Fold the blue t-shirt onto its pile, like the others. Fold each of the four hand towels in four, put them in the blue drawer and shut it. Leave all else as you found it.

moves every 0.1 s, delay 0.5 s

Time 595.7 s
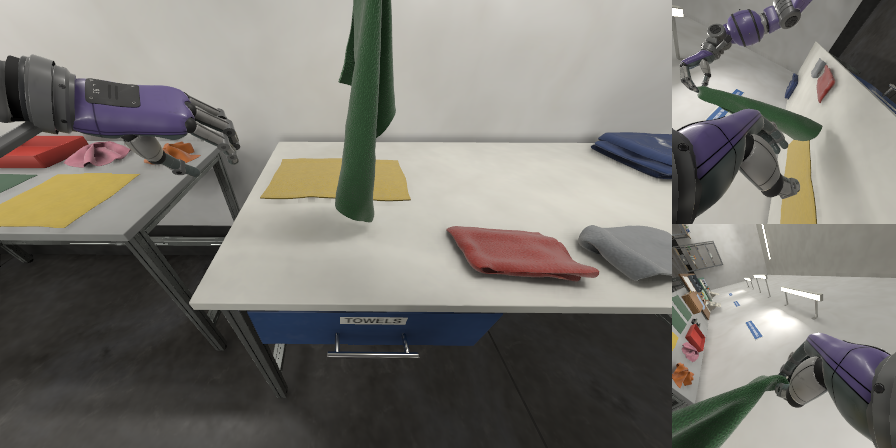C541 R517465368457551574427432504001t517543622i521559625m504558625r488553622e584505286 L455537330516581556407531482048t515485624i521422625m504422625r487421622e381540252 E500540

R500500500506495492500 L517488501516506502500
R500500499506495492500 L517489501516506501500
R501500500507494492500 L518488501517506501500
R501500500507494492500 L517488502517506502500
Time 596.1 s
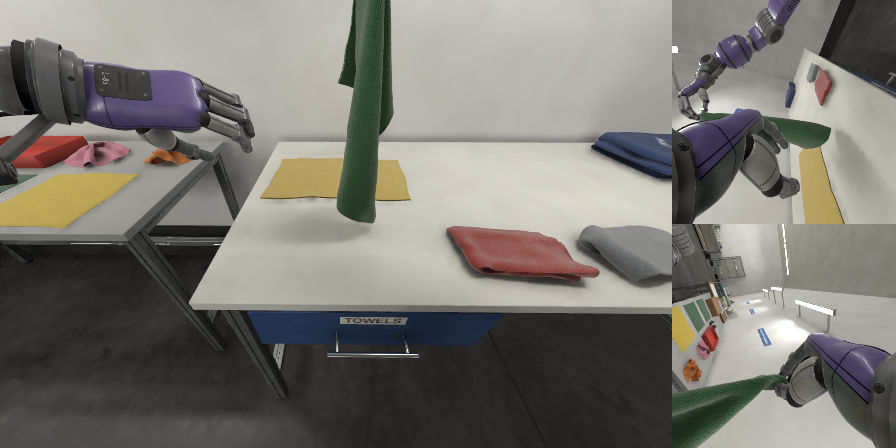C540 R517465368456549575419443490000t517543622i521559625m504557625r488553622e579504287 L462531330519568571404527499048t515485624i521422625m504422625r487421622e383541256 E500540

R501500500506495492500 L517489502517506502500
R500500500506495492500 L517489502517506502500
R500499500506495492500 L517488502517506502500
R500500500507495492500 L517488503516506502500
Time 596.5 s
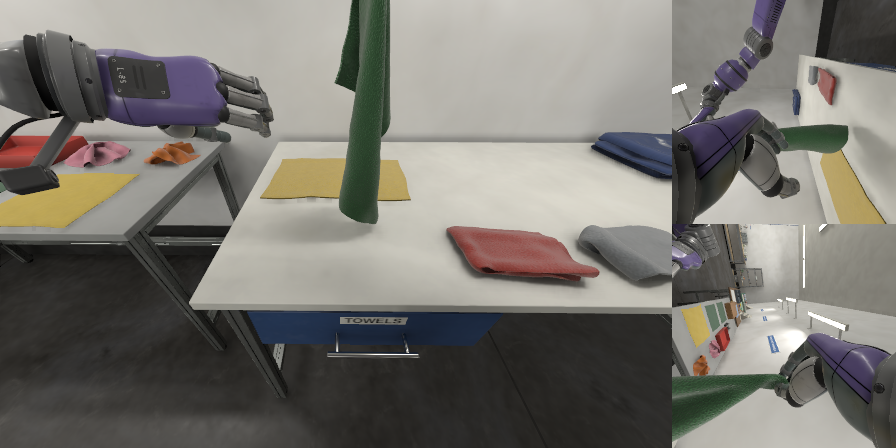C540 R517465368456547577414454478000t517543622i521559625m504557625r488553622e575502288 L470525331524550583404523514048t515485624i521422625m504422625r487421622e385543259 E500540

R500500499507495491500 L517489503516506502500
R501500500506495491500 L517489503516506502500
R500499500506495492500 L516490502515505502500e507503509
R500500500505496493500 L514490502514505501500
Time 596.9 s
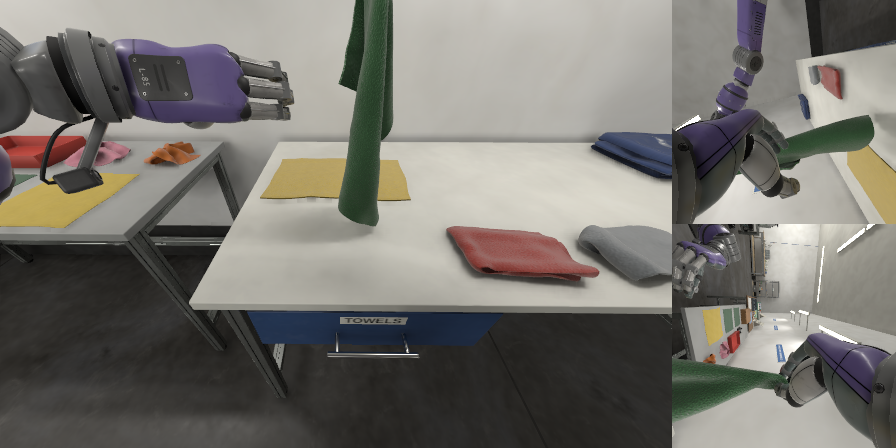C541 R517465368455545577411467467000t518543622i521559625m504557625r488553622e570498288 L477519333531529591405515527048t515485624i521422625m504422625r487421622e388546263 E500540

R500501499504497495500e468476489 L511492502511504501500
hold
hold
hold
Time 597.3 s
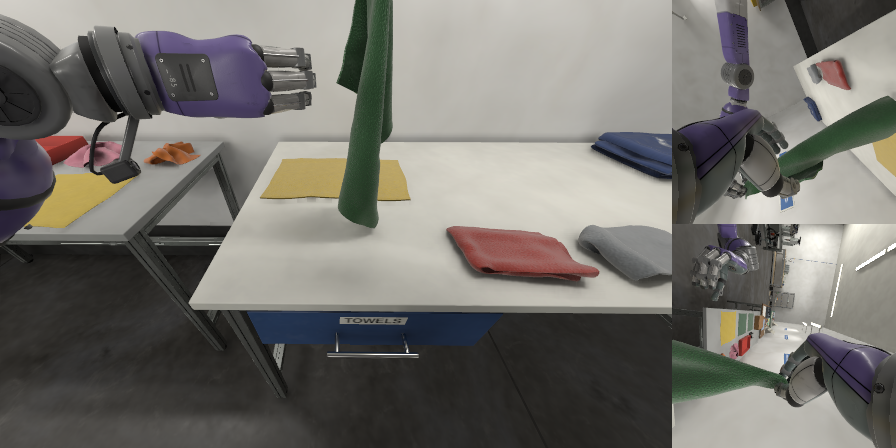C541 R517465368454542578411482458000t518543622i521559625m504557625r488553622e562491286 L485514334538509592407505538048t515485624i521422625m504422625r487421622e392548268 E500540

hold
hold
R500500499
hold
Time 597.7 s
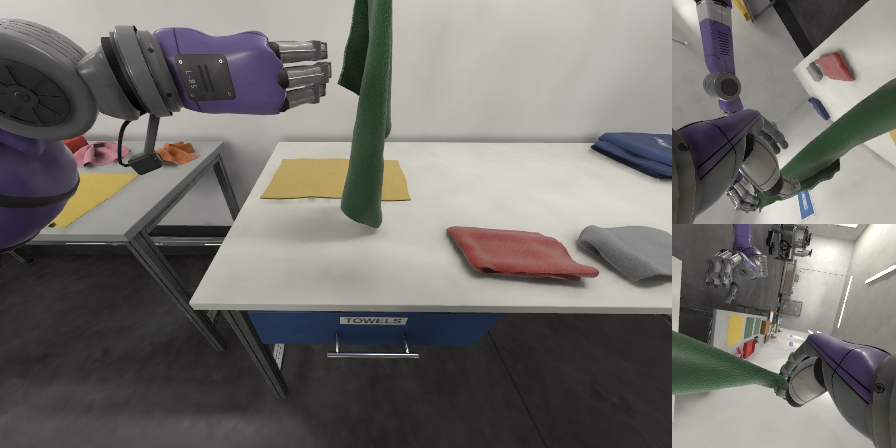C540 R517465368454541578412487454000t518543622i521559625m504557625r488553622e554485284 L488512334541500591409500541048t515485624i521422625m504422625r487421622e394549270 E500540

hold
hold
R500500500
hold
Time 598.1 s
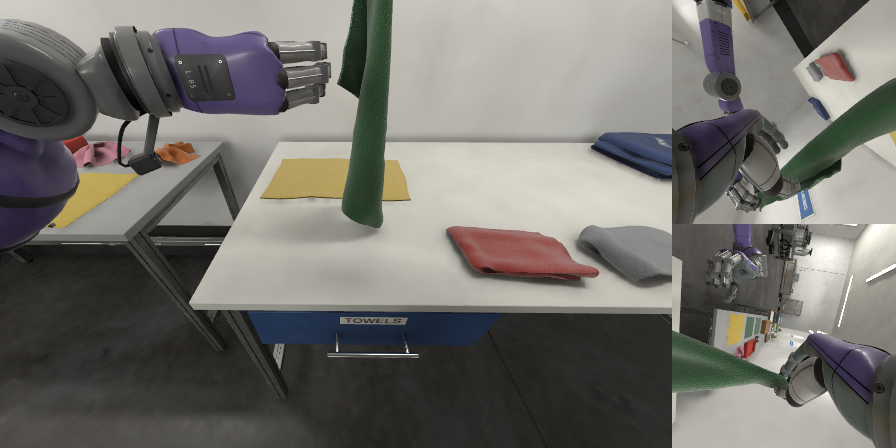C541 R517465368454542578412487455000t518543622i521559625m504557625r488553622e553485283 L488512334541500591409500541048t515485624i521422625m504422625r487421622e393549270 E500540

hold
hold
hold
hold
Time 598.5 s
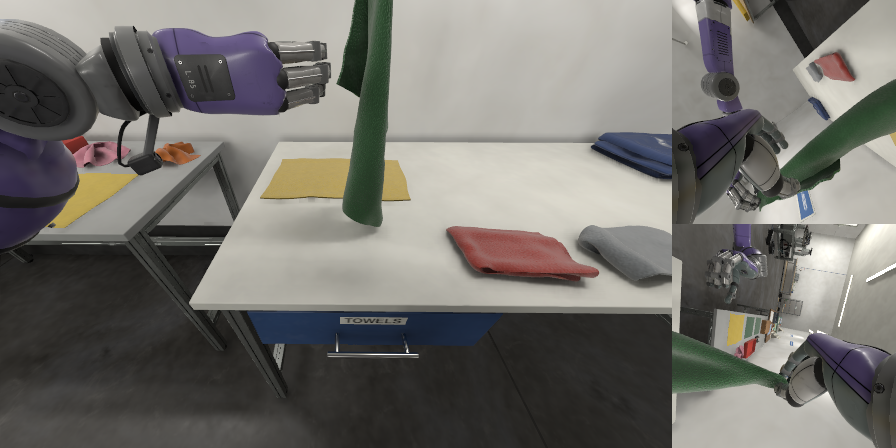C541 R517465368454542578412487455000t518543622i521559625m504557625r488553622e553484283 L488512334541500591409500541048t515485624i521422625m504422625r487421622e393549270 E500540

hold
hold
hold
hold
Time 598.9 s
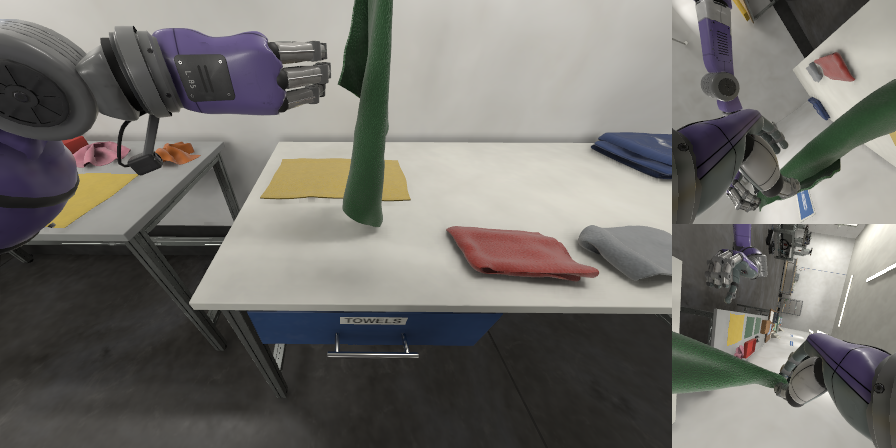C541 R517465368454542578412487455000t518543622i521559625m504557625r488553622e553484283 L488512334541500591409500541048t515485624i521422625m504422625r487421622e393549270 E500540

hold
hold
hold
hold
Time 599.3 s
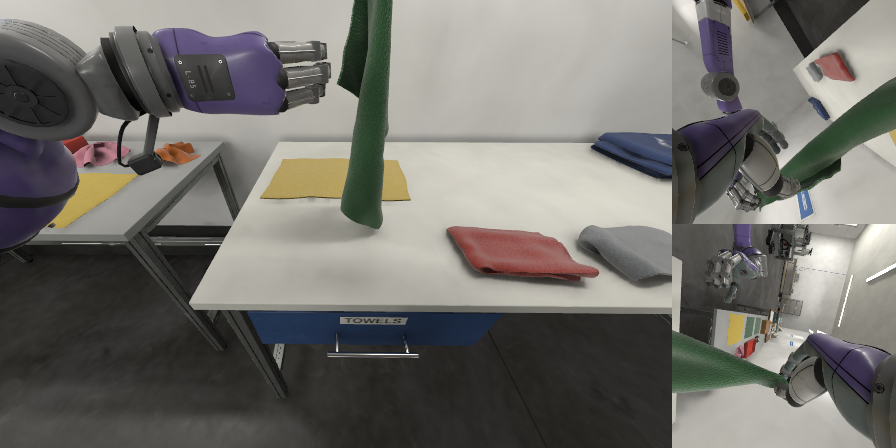C541 R517465368454542578412487455000t518543622i521559625m504557625r488553622e553484283 L488512334541500591409500541048t515485624i521422625m504422625r487421622e394549270 E500540

hold
hold
hold
hold
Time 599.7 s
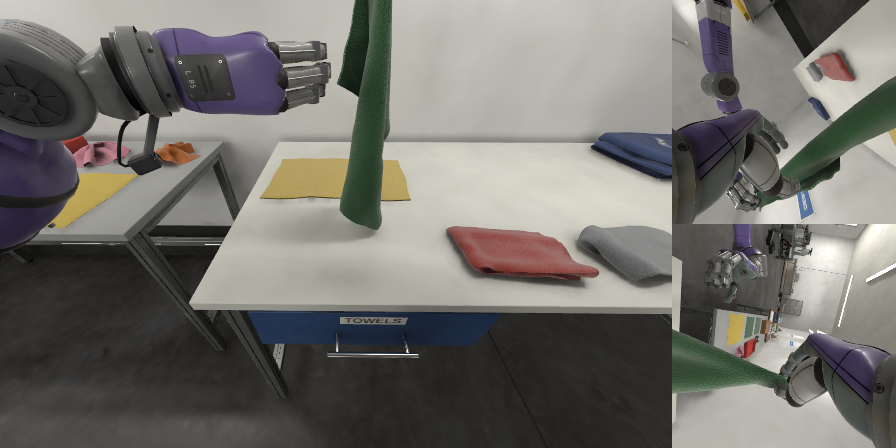C541 R517465368454542578412487455000t518543622i521559625m504557625r488553622e553484283 L488512334541500591409500541048t515485624i521422625m504422625r487421622e394549270 E500540

hold
hold
hold
hold
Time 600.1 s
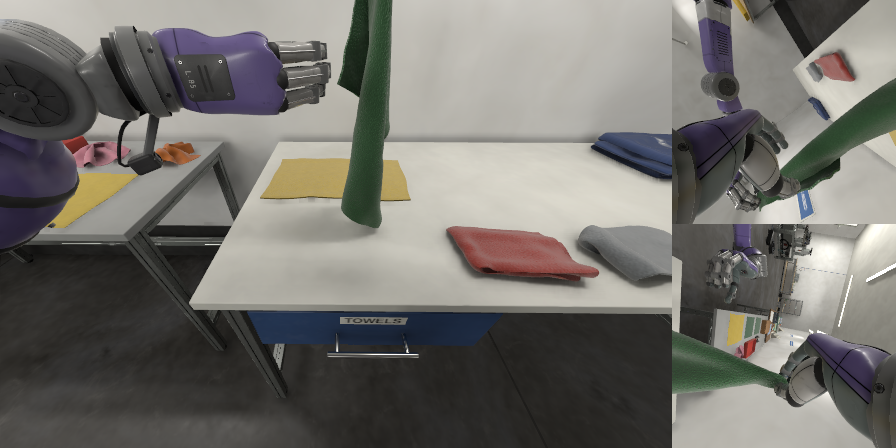C541 R517465368454542578412487455000t518543622i521559625m504557625r488553622e553484283 L488512334541500591409500541048t515485624i521422625m504422625r487421622e394549270 E500540

hold
hold
hold
L501502506502502499500t500499500i500501500m500501500r500501500
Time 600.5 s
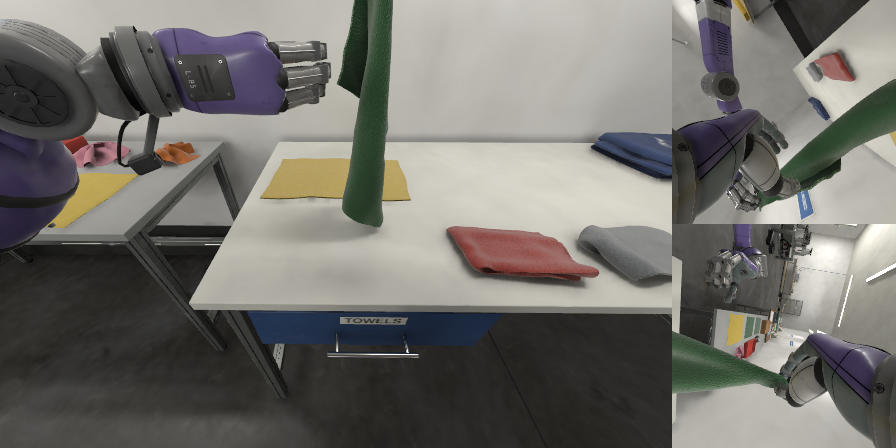C541 R517465368454542578412487455000t518543622i521559625m504557625r488553622e553484283 L488512334541500591409500541048t515485624i521422625m504422625r487421622e394549270 E500540

L503504513503504497500t500498500i500502500m500502500r500502500
L503506517503505497500t500495500
L503506517503505497500t500498500i500502500m500502500r500502500
L503506517504505497500t500497500i500502500r500502500
L503505516504504497500t501493499i500505499m500503499r500502500
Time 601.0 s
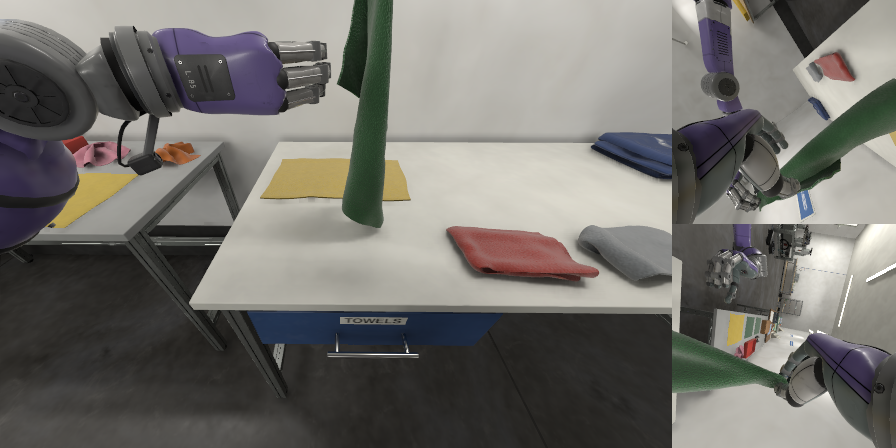C541 R517465368454542578412487455000t518543622i521559625m504557625r488553622e553484283 L488512334541500591409500541048t515485624i521422625m504422625r487421622e394550270 E500540

L503505516503504497500t500498500i500501500m500501500r500502500
L504505516503505497500t500495499i500503500m500502500r500502500
L503505516503505497500t500502500i500500501
L503506517503505497500t500501500i500501500m500502500r500502500
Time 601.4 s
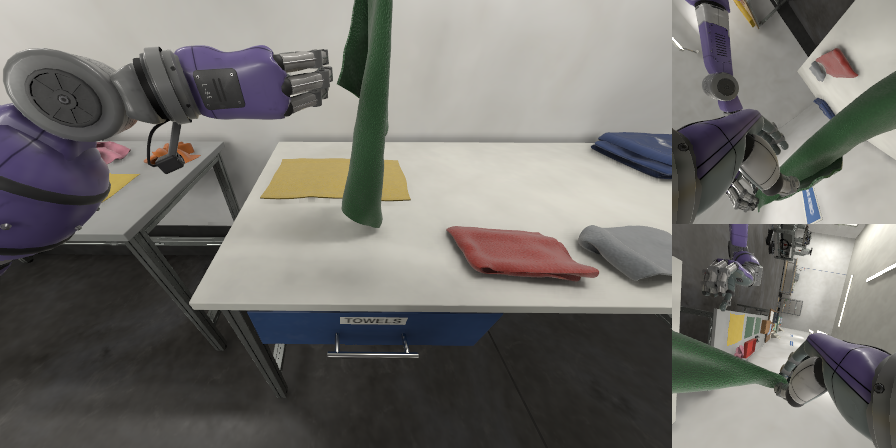C541 R517465368454542578412487455000t518543622i521559625m504557625r488553622e552484283 L490514341548494588412502548043t515482624i521424625m504424625r487423622e399556273 E500540

L503506517503504497500
L504506517504504497500t500500501i500501500m500502500r500502500
L504505516504505497500t500497500i500503500m500501500
L504504516503504498500t500499500i500501500m500501500
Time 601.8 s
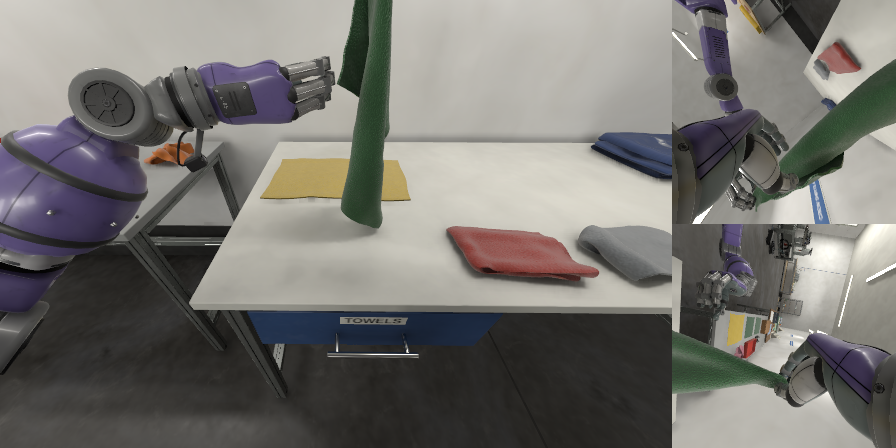C541 R517465368454542578412487455000t518543622i521559625m504557625r488553622e552484283 L491516348554487583416503554036t515477624i521427625m504426625r487425622e407563277 E500540

L505501514502502499500
L508498512e509494508
L509497511e507492508
L509497511
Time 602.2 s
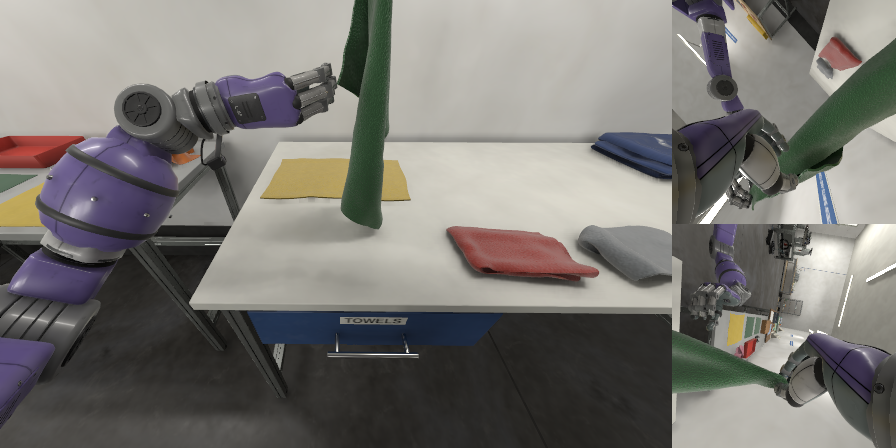C541 R517465368454542578412487455000t518543622i521559625m504557625r488553622e552484283 L493518355559480579420504560036t515478624i521428625m504428625r487427622e416567281 E500540

L509497511
L510496511
L509497511
L509497511
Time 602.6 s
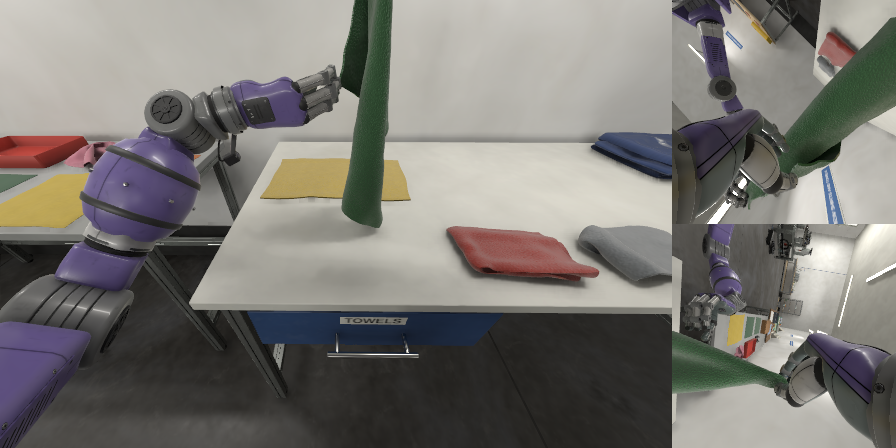C541 R517465368454542578412487455000t518543622i521559625m504557625r488553622e552484283 L495518360561478576423503563034t515477624i521429625m504428625r487428622e421566284 E500540

L509497510
L509497510
L509496511
L509497510
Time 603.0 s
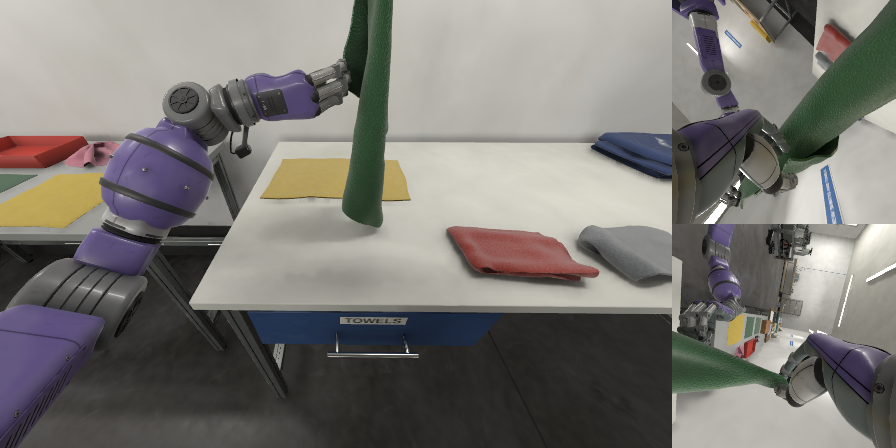C541 R517465368454542578412487455000t518543622i521559625m504557625r488553622e553484283 L500517365561478576422503563034t515478624i521429625m504428625r487428622e426563288 E500540

L506498506
hold
hold
hold
